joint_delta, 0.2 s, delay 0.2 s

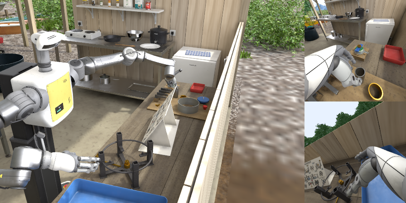R joints -36 73 27 122 -61 31 -157, 431 -356 251, 20 84 -50, 97 -23 0, 104, tips 9 -10 133, 25 112 135, 7 113 135, -11 113 131. L joints 78 70 -114 36 -98 60 -49, 646 807 117, 40 30 -87, 60 -80 1, 35, tips 13 -15 134, 16 -87 135, 6 -47 80, -11 -44 72. Torso joints 731. Base. Camera 868 -1107 933, -19 87 -45, 97 22 3

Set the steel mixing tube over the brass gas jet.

R501500499500500500500500t500500500i500500500r500500500 L474474510456513493489493t500495500i500505500m500500499r500500499 B500500500
